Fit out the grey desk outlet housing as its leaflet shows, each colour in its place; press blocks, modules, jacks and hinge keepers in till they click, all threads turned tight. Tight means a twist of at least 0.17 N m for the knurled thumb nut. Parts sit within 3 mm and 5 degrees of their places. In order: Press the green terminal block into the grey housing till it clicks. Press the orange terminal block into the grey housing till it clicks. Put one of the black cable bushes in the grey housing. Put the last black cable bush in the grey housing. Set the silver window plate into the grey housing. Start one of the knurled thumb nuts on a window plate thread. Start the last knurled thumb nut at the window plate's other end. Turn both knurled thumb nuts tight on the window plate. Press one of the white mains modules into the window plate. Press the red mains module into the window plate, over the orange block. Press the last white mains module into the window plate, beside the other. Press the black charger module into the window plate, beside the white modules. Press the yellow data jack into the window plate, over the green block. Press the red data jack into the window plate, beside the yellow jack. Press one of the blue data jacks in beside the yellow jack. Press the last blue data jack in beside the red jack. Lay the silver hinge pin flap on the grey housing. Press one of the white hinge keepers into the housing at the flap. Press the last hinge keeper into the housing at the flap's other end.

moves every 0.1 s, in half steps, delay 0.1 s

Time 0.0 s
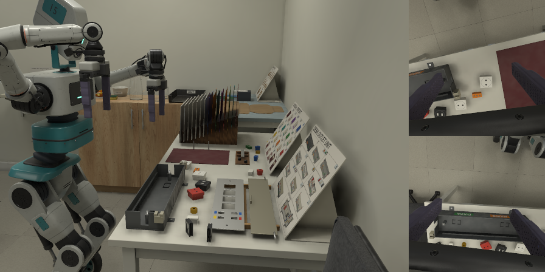C515 R407566554500600500519500598128e334507536 L446589644500600500519500598128e426538714

hold
R500496500 L500496500
R500482500e500482500 L500482500e500482500
R500466500e500464500 L500466500e500464500
R500454500e500456500 L500454500e500456500
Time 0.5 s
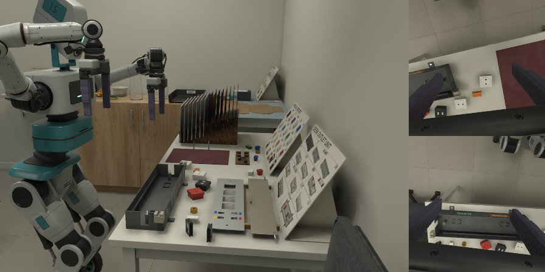C515 R407561554500600500519500598128e334503536 L446585644500600500519500598128e425534714

R500448500e501456503 L500448500e499454497
R500450500e501456503 L500450500e499456497
R500458500e500458500 L500458500e500458500
R500460500e500458500 L500460500e500458500
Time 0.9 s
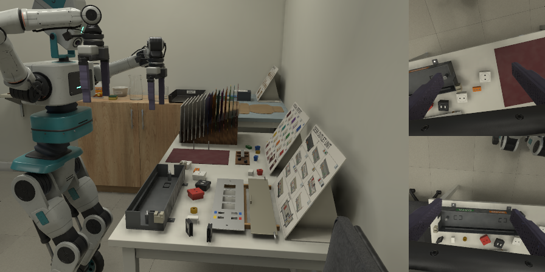C515 R407552554500600500519500598128e334496537 L446575644500600500519500598128e425526714

R500462500e500460500 L500462500e500460500
R500464500e500462500 L500464500e500462500
R500474500e500466496 L500474500e501468503
Re500480496 L500488500e501482503
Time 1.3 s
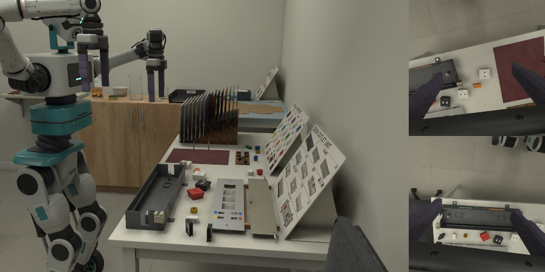C515 R407543554500600500519500598128e334487537 L446567644500600500519500598128e425517714

R500498500
R500500500
hold
hold
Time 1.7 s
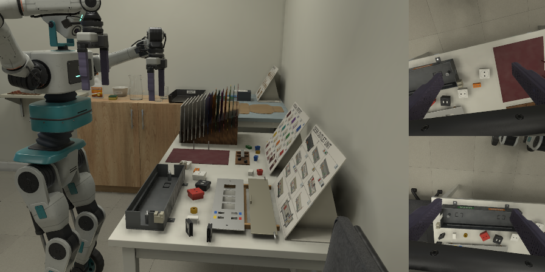C515 R407543554500600500519500598128e334484536 L446566644500600500519500598128e426515714

hold
R498500495500502500500
R492506480500506500500
R482514463498510499500
R475522446498514499500
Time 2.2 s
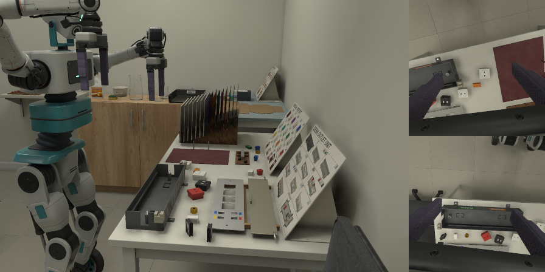C515 R406543552500600500521500598128e333485535 L446566644500600500519500598128e426515714

R465532434500518500500
R457544428499520502500e454544467
R452560428501522503500e452554466
R451574435503522504500
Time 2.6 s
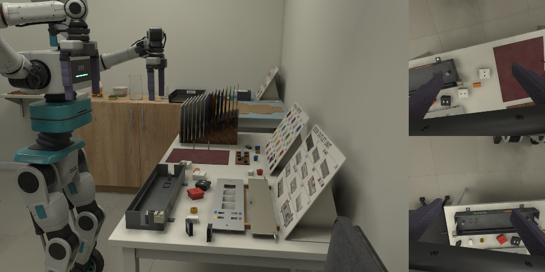C515 R399551538500600500533500594128e325493529 L446566644500600500519500598128e426515714

R452590448502518505500
R459602465504514506500
R469608485505508507500e485602466
R481610507504502506500e499610471
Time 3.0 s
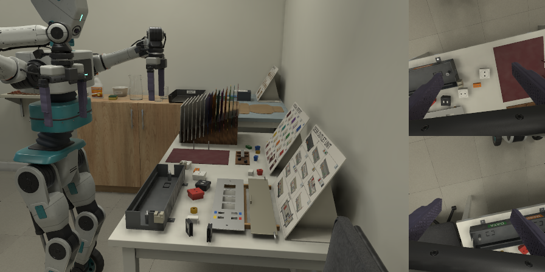C515 R388573526497600504547498588128e315518518 L446566644500600500519500598128e426515714

R498608528502496505500e513604477
R511600545503490504500e528600483
R522588557502486501500e540600490
R531574566498482499500e553588496
